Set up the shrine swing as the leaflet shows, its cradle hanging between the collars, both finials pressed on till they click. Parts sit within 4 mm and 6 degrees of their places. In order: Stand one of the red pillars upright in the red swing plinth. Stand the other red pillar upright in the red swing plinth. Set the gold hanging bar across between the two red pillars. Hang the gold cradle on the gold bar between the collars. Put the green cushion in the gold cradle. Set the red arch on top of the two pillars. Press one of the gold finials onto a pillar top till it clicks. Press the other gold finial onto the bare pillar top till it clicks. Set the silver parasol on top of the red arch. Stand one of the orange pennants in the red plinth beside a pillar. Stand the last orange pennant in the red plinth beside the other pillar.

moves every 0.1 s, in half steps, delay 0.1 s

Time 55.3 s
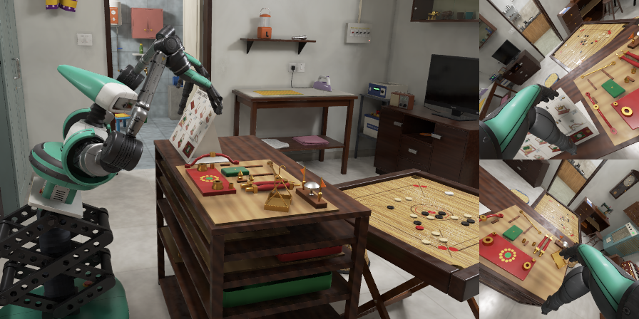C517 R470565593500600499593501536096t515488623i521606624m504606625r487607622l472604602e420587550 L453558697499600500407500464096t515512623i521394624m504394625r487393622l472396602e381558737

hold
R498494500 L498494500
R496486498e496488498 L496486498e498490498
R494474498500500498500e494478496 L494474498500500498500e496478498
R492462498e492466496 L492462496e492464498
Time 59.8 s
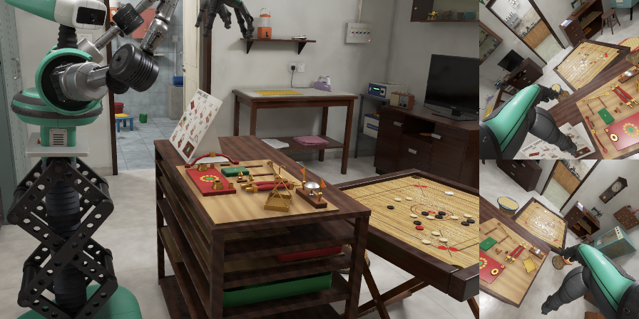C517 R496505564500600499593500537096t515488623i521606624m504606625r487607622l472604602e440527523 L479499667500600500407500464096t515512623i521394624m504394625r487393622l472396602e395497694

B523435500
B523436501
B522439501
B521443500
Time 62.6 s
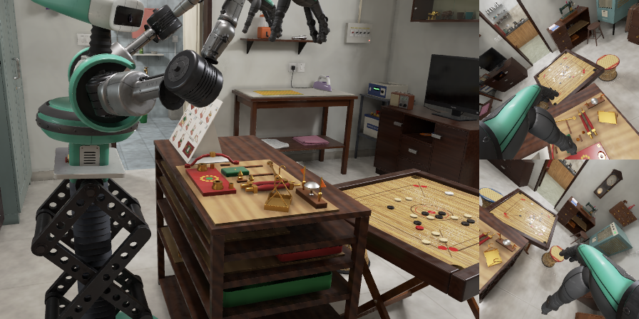C517 R534506520500600499593500537096t515488623i521606624m504606625r487607622l472604602e478527480 L517504616496598479407489466096t515512623i521394624m504394625r487393622l472396602e434500654

L502528450454500510500e510522518
L500524446450498514500e510524516
L496520442444494518500e510528518
L492514440438492524500e510532522
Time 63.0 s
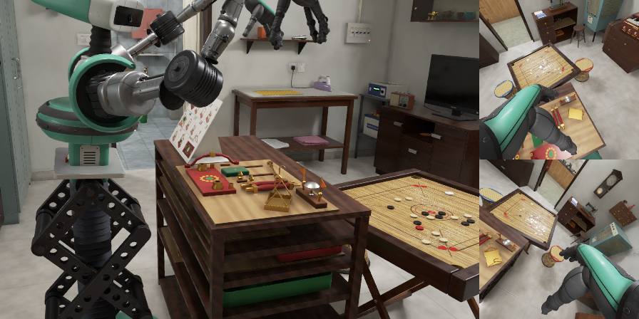C517 R534506520500600499593500537096t515488623i521606624m504606625r487607622l472604602e478527480 L517509602487582445409468472096t515512623i521394624m504394625r487393622l472396602e436505657

L490506440432492528500e508536526
L488496442428490534500e510538524
L486486448424488542500e512544524
L488474456422486550500e510546524
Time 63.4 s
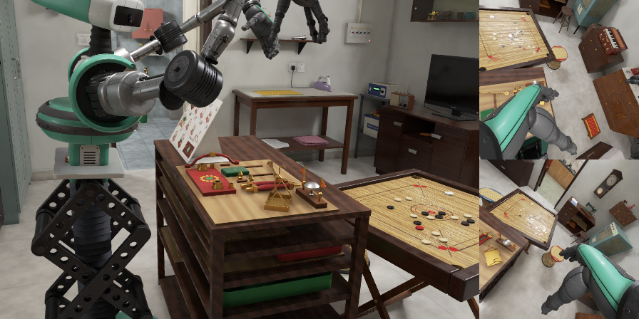C517 R534506520500600499593500537096t515488623i521606624m504606625r487607622l472604602e478527480 L514507588477539411424436491096t515512623i521394624m504394625r487393622l472396602e438513662

L492464468420486560500e506550524
L496458484418486568500e504550526
L502452500416488576500e500556528
L512446518416490582500e502556526
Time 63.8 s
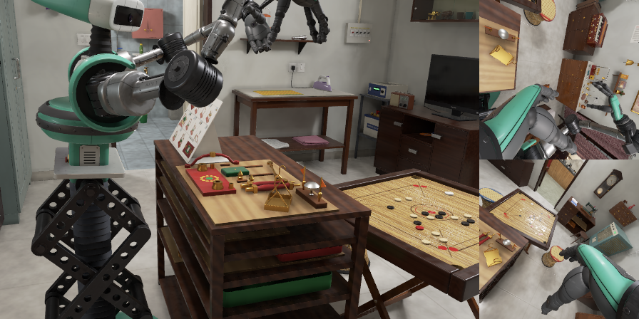C517 R534506520500600499593500537096t515488623i521606624m504606625r487607622l472604602e478527480 L514495584485471405461414532096t515512623i521394624m504394625r487393622l472396602e439524668

L522446534416494588500e496550524
L532450546416498594500e498548520
L544452556416502598500e494540518
L552458560418506600500e494532514
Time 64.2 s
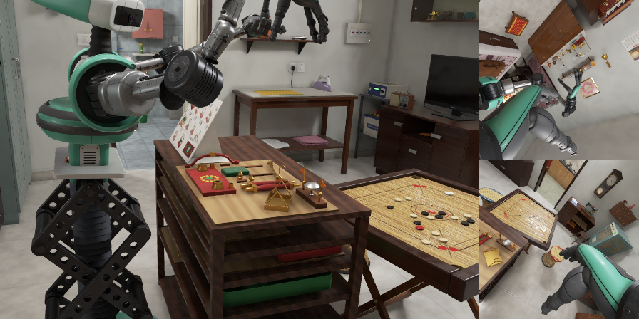C517 R534506520500600499593500537096t515488623i521606624m504606625r487607622l472604602e478527480 L522482594526425440514441580096t515512623i521394624m504394625r487393622l472396602e438533672

L558464558420510602500e496520510
L562468550422514602500e498508504
L564478538424518602500e498494500
L562486522426520602500e502482494
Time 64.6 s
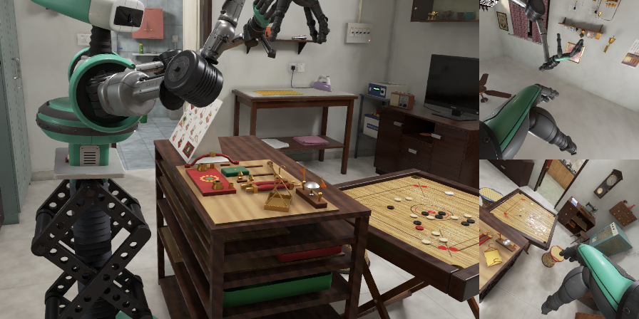C517 R534506520500600499593500537096t515488623i521606624m504606625r487607622l472604602e478527480 L537476607577442475541516590096t515512623i521394624m504394625r487393622l472396602e438535673

L556496506430522604500e504474490
L546504490432524604500e500466490
Re502504502 L534516478434524604500e500458488
Re502504502 L522530464436522604500e498458486
